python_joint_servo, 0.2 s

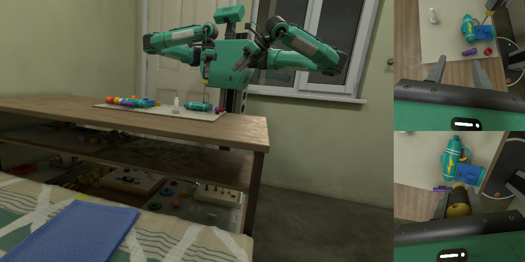R joints 93 9 -81 104 94 -98 145, 460 71 953, 1 0 -100, -77 -64 0, 33. L joints 75 67 -63 106 121 -78 -51, 539 268 987, -1 -67 -74, -100 0 1, 50. Torso joints 528. Camera 1447 623 921, -84 -49 -23, -52 85 8
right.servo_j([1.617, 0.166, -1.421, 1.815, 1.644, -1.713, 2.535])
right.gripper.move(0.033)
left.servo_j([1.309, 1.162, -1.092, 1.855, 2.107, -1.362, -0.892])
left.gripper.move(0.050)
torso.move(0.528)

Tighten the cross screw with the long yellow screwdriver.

right.servo_j([1.614, 0.167, -1.427, 1.816, 1.640, -1.709, 2.621])
right.gripper.move(0.023)
left.servo_j([1.309, 1.161, -1.092, 1.853, 2.107, -1.362, -0.893])
